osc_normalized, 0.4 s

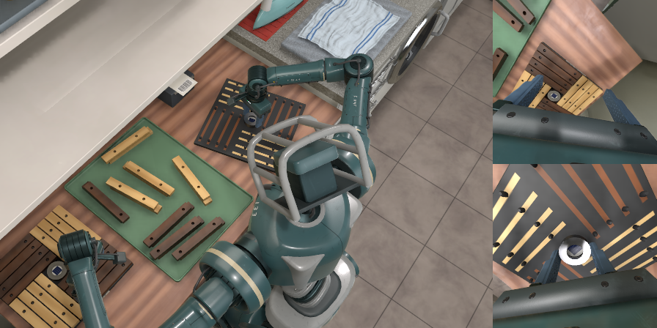R 442 -309 891, 1 0 -100, 99 -14 1, 53. L 321 432 1058, 0 0 -100, -53 85 0, 110. Base. Camera -206 563 2399, 31 -41 -86, -73 -68 6

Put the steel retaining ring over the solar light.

[0.001, 0.005, -0.051, 0.000, 0.000, 0.000, 0.21, 0.000, 0.000, 0.000, 0.000, 0.000, 0.000, -1.00, 0.000, 0.000, 0.000]
